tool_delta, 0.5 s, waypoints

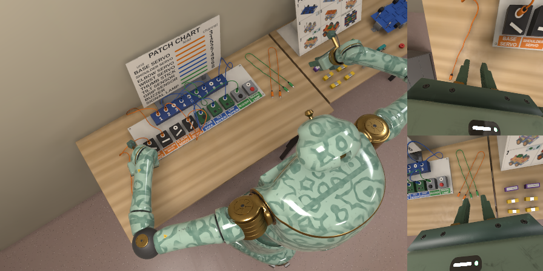R 477 1162 771, -31 87 39, 79 1 61, 26. L -231 1296 340, -20 98 3, 90 17 40, 26. Base. Camera 1412, 1 93 36, 100 -1 0

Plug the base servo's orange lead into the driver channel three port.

R500500500 L420436531484422520500 B500500500
